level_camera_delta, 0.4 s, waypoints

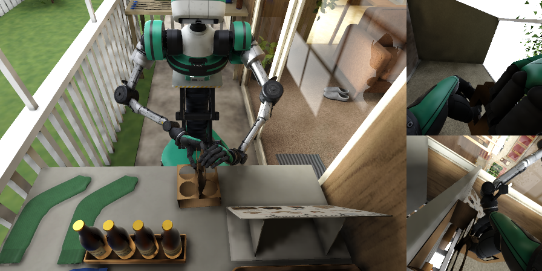R 0 779 534, 10 16 -98, 99 -5 9, 13, tips 14 33 124, 21 60 125, 4 61 126, -12 62 121, -27 65 109. L 15 684 478, -76 -1 -65, 0 100 -1, 13, tips 16 -33 125, 21 -61 125, 4 -61 125, -12 -61 121, -28 -63 109. Base. Camera 865, 2 74 67, 100 -3 0

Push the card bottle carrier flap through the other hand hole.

R502500500500500500487t502512497i500494499m500497499r500493500l500495500 L499498500500501501487t501496499i500500500m500505498r500501500 B500500500
